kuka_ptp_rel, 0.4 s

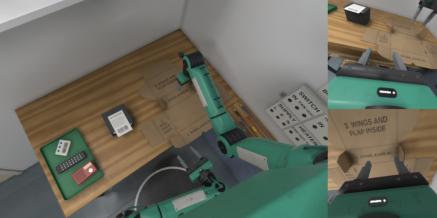R joints 21 0 1 80 0 -102 -12, 600 -256 942, -1 0 -100, 19 -98 0, 70. L joints 9 0 -98 85 -57 -103 105, 279 -101 928, 91 15 -38, 18 -98 4, 64. Torso joints 905. Camera 241 116 1839, 29 -22 -93, -42 -90 8

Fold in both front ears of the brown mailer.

R: PTP_REL {A1 -0.05, A2 -0.01, A3 -0.02, A4 0.00, A5 -0.02, A6 0.07, A7 0.02}
L: PTP_REL {A1 -4.67, A2 -3.43, A3 2.65, A4 -15.21, A5 -14.59, A6 0.72, A7 5.86}
L: GRIP(69.9)
